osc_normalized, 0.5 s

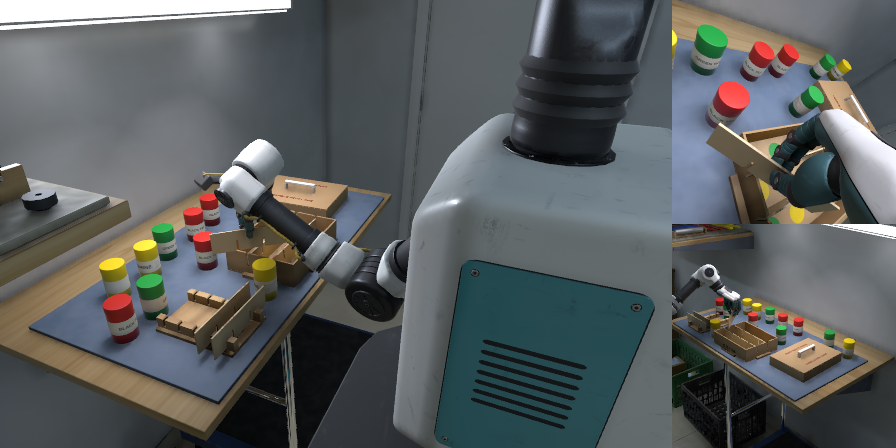R 529 -410 131, 1 -2 -100, 69 -72 2, 0, tips 16 39 124, 23 53 125, 7 52 125, -10 43 56, -22 42 51. Base. Camera 18 315 603, 34 -82 -46, -92 -39 1

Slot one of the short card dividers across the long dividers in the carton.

[-0.057, -0.481, 0.001, -0.017, -0.008, -0.533, 1.00, 0.000, 0.000, 0.000, 0.000, 0.000, 0.000, 0.000, 0.000, 0.000, 0.000, 0.000, 0.000, 0.000, 0.000, 0.000, 0.000, 0.000, 0.000]
